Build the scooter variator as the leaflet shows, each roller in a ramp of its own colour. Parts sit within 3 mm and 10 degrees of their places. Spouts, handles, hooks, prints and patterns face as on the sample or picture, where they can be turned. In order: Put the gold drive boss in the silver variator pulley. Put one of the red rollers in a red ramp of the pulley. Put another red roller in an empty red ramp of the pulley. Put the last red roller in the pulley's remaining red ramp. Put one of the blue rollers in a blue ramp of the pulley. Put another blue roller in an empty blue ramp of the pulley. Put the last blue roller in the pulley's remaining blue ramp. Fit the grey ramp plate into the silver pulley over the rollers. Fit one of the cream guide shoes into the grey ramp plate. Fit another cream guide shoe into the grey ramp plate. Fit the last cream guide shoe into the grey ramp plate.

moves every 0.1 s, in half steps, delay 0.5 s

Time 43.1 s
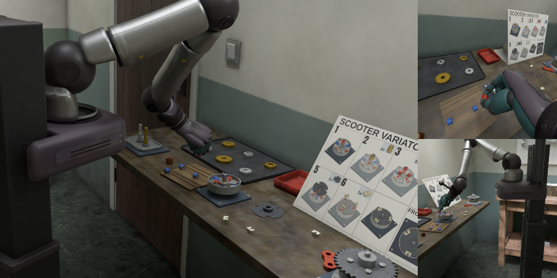C519 R499627587506590544599500486002t516534624i516557625m507545563r490542556l478542551e502516522

R552498447482454496500
R564502456483454494500
R571506465483454494500
R565520475485458494500
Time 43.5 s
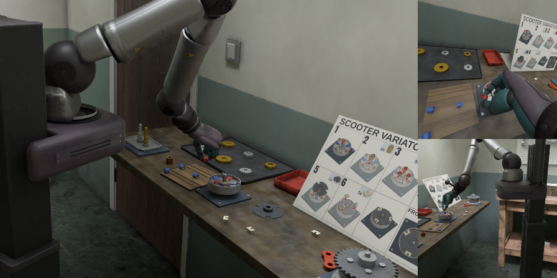C519 R505627577496593536599500511002t516534624i516557625m507545563r490542556l478542551e500508509

R551534483488462493500
R531540490491470495500
R517538496493478495500
R507524498
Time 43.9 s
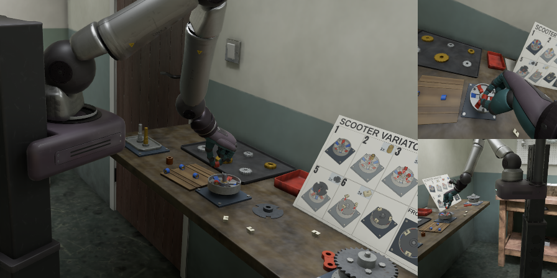C519 R513627568491596525593500536002t516534624i516557625m507545563r490542556l478542551e497502500

hold
hold
hold
R498500499
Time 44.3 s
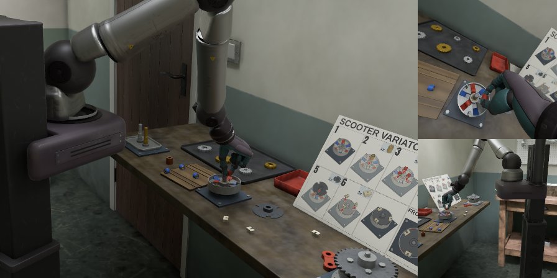C519 R521631566489598517585500553002t516534624i516557625m507545563r490542556l478542551e499505497

hold
hold
hold
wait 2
R498508499500502500500
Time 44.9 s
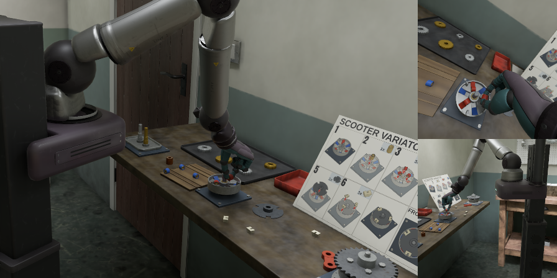C519 R522635565490598515582500557002t516534624i516557625m507545563r490542556l478542551e500507497

R496518499500506500500
R496524499500508500500
R496526499
R498524499500504500500
R498520499
R498514499
hold
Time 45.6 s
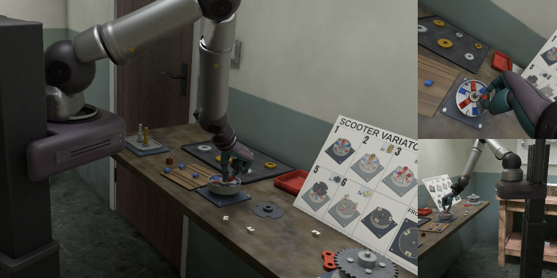C519 R522636565490598515583500556002t516534624i516557625m507545563r490542556l478542551e501508497

hold
Rt502512496r500501500
hold
hold
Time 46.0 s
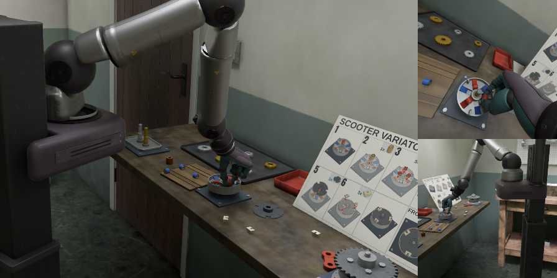C519 R522640566490598515584500554002t516534624i516557625m507545563r490542556l478542551e503512498

Rt501506498i501495498
Rt499500500i500499500r500499500
Rt500498500i500502500
Rt500496500i500504500
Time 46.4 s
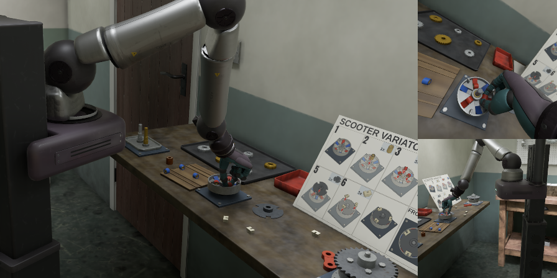C519 R522641566490598515584500554002t516534624i516557625m507545563r490543556l478542550e504513499

hold
Ri499503500m500500501r500500501l500500501
Rm500498504r500500503l501497503
Rr500500504l501498505
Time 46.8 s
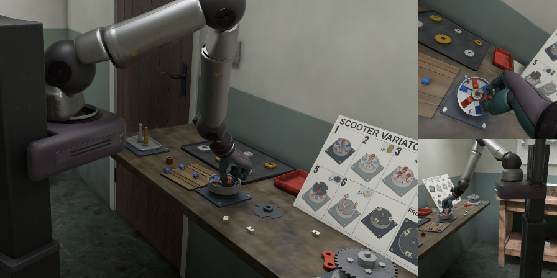C519 R522641566490598515584500554004t516533624i516559626m507545563r490542556l478542550e504513499

R498492499m500498503
R498480499m500500502r500500502l500500501
R495464502m500500502r500499503l500500502
R487452506501496503500t499500500m500500502r500498503
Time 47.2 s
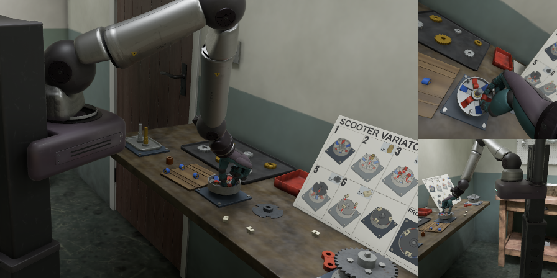C519 R522641566490598515584500554009t516530624i516562625m507545564r490542557l478541551e504513499

R467448520507492505500m500500502r500498503l500500503
R442452536512488509500m500500502r500500502e486478480
R416462554517484511500m500500502r500500502e498500476
R396474566520480514500m499500502l501500501e510522478
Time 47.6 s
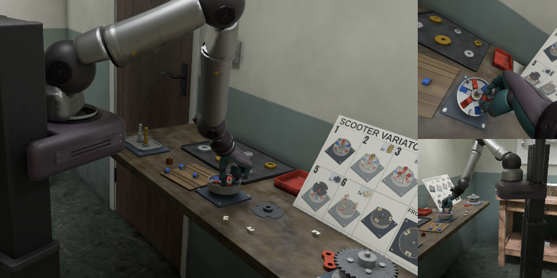C519 R522639566490598515584500554008t516530624i515563626m507543568r490542561l478539555e503512499

R385486572522476517500m499500502r500500501l501500501e522542482
R382494575523474519500m500500502e529558485
R379504577523474519500m500500502e535574492
R381512577523474519500m500501502e539590500
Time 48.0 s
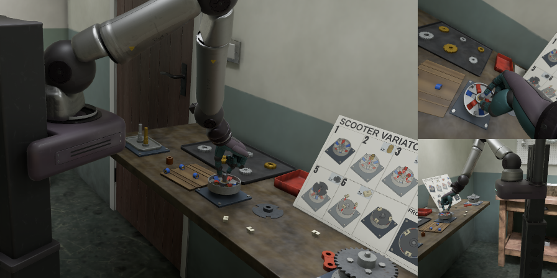C519 R518633568488598517583501556008t515530624i515563626m507543570r490540564l478539558e500506498

R387524573521476518500e539602510
R403538564517480517500e537610516
R427546547512484513500
R453548529509490510500
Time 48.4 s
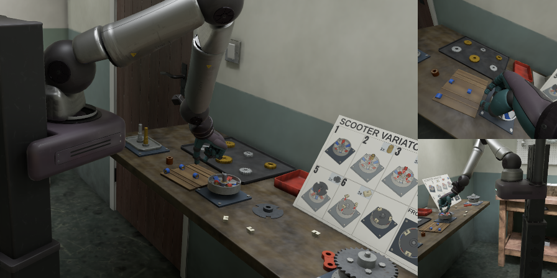C519 R498630581476593526574501567008t515530624i515563626m506543572r490540566l479539559e502511495

R474538514506494507500
R487524506
hold
hold
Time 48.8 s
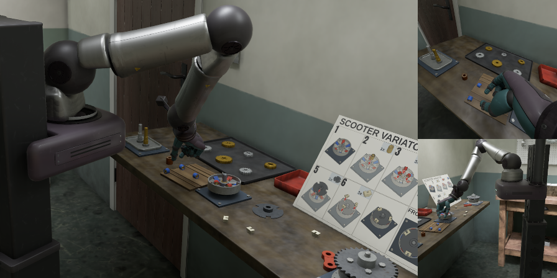C519 R481634593463587532565500576008t515530624i515563626m506543574r490540566l479539559e508525496

hold
hold
hold
hold
